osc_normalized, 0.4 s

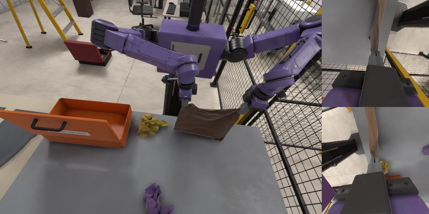R 382 11 1132, -6 14 -99, 100 -1 -6, 2. L 383 273 1133, -7 -11 -99, -100 1 7, 2. Base. Camera 842 -62 1657, -62 -5 -78, -14 99 4

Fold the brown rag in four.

[-0.129, 0.001, 0.222, -0.001, -0.068, 0.003, 1.00, -0.125, 0.006, 0.223, 0.005, -0.074, 0.002, 0.99, 0.000, 0.000, 0.000]
